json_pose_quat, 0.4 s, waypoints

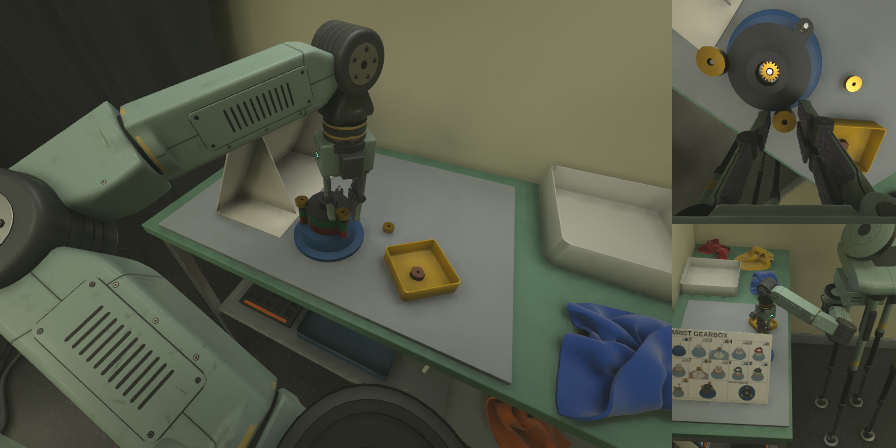R 589 128 130, 1 0 -100, 55 -84 0, 30. Base. Head 18 45. Camera 233 25 460, 67 22 -71, 31 -95 0
{"arm": {"position": [0.589, 0.128, 0.130], "rotation": [0.000, -0.958, -0.286, -0.003], "gripper": 0.030}, "base": [0.000, 0.000, 0.000], "head": [0.314, 0.786]}

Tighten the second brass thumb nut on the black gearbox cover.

{"arm": {"position": [0.589, 0.127, 0.130], "rotation": [-0.001, -0.751, -0.660, -0.001], "gripper": 0.021}, "head": [0.313, 0.786]}
